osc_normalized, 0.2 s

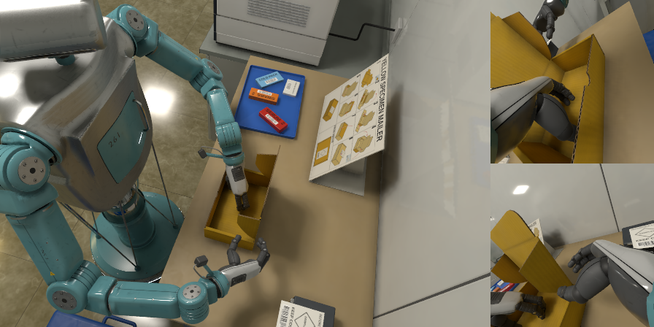R 537 -150 970, -10 93 -36, 100 10 -2, 44, tips 15 17 124, 21 76 125, 4 75 125. L 455 19 867, 0 0 -100, -64 77 0, 64, tips 15 -8 124, 21 -88 125, 4 -85 125. Base. Camera 546 -470 1843, -8 54 -84, 96 26 7

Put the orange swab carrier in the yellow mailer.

[-0.101, -0.070, -0.045, 0.187, 0.253, -0.001, 0.16, -0.002, 0.014, 0.000, 0.000, 0.000, 0.000, 0.000, 0.000, 0.000, -0.014, 0.011, 0.082, 0.000, 0.000, 0.000, -0.10, 0.006, -0.059, 0.000, 0.000, 0.040, 0.001, 0.001, 0.026, -0.003, 0.000, 0.000, 0.000]
